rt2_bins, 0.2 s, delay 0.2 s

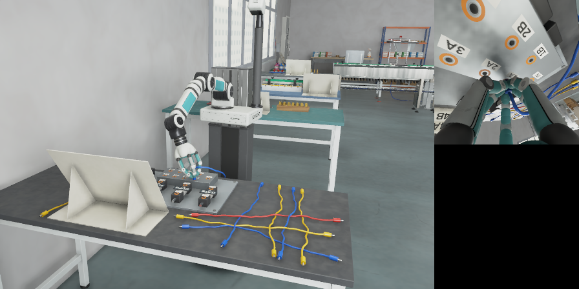R 793 180 888, 6 41 -91, 9 90 42, 10, tips 0 -7 143, 10 -1 146, 10 12 145, -11 12 146, -10 -3 145. Base. Camera 2167 920 1499, -87 -39 -29, -41 91 1

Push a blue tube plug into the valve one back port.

0 128 128 133 128 128 128 237 128 128 128 128 128 128 128 128 128 128 128 128 128 128 128 128 128 128
